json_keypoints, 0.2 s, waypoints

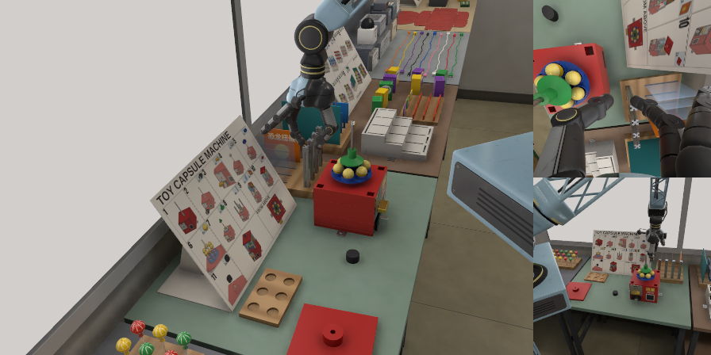R 716 234 199, 1 6 -100, 77 63 5, 27, tips 0 -27 176, 30 123 159, 0 24 178, -30 125 157. Camera -342 672 785, 82 -24 -52, -32 -94 -7
{"arm": {"points": [714.5, 226.9, 319.2, 697.3, 219.1, 198.4, 734.0, 249.2, 200.5], "thumb": [0.0, -26.6, 175.9], "index": [30.3, 122.5, 159.0], "middle": [0.0, 24.2, 178.0], "ring": [-30.3, 124.7, 157.1]}}

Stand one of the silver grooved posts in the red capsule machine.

{"arm": {"points": [746.9, 222.6, 315.0, 734.5, 209.6, 193.9, 766.0, 245.6, 196.3], "thumb": [0.0, -26.7, 176.2], "index": [30.3, 125.1, 156.4], "middle": [0.0, 24.4, 178.1], "ring": [-30.3, 123.7, 157.8]}}
